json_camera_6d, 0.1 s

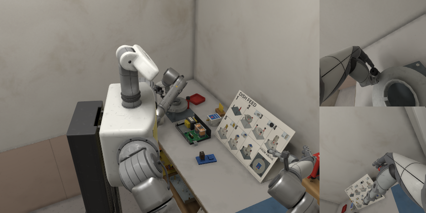R 438 149 1065, -9 -33 94, 99 3 10, 104, tips 9 -10 133, 25 112 135, 7 113 135, -11 113 131. L 27 -62 2032, 6 84 55, 59 42 -69, 20, tips 14 -26 135, 16 -76 136, 7 -47 80, -11 -43 72. Base. Camera 1165, -4 -83 -55
{"right": {"position": [0.438, 0.149, 1.065], "rotation": [0.059, -0.942, -0.331, 0.995, 0.027, 0.101], "gripper": 0.104, "thumb": [0.009, -0.010, 0.133], "index": [0.025, 0.112, 0.135], "middle": [0.007, 0.113, 0.135], "ring": [-0.011, 0.113, 0.131]}, "left": {"position": [0.027, -0.062, 2.032], "rotation": [0.807, -0.360, 0.468, 0.588, 0.416, -0.694], "gripper": 0.020, "thumb": [0.014, -0.026, 0.135], "index": [0.016, -0.076, 0.136], "middle": [0.007, -0.047, 0.080], "ring": [-0.011, -0.043, 0.072]}, "base": [0.000, 0.000, 0.000]}

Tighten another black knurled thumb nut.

{"right": {"position": [0.438, 0.149, 1.065], "rotation": [0.058, -0.942, -0.332, 0.995, 0.025, 0.101], "gripper": 0.104, "thumb": [0.009, -0.010, 0.133], "index": [0.025, 0.112, 0.135], "middle": [0.007, 0.113, 0.135], "ring": [-0.011, 0.113, 0.131]}, "left": {"position": [0.027, -0.062, 2.033], "rotation": [0.437, -0.513, 0.739, 0.898, 0.209, -0.386], "gripper": 0.013, "thumb": [0.015, -0.032, 0.135], "index": [0.016, -0.071, 0.136], "middle": [0.007, -0.047, 0.080], "ring": [-0.011, -0.043, 0.071]}, "base": [0.000, 0.000, 0.000]}
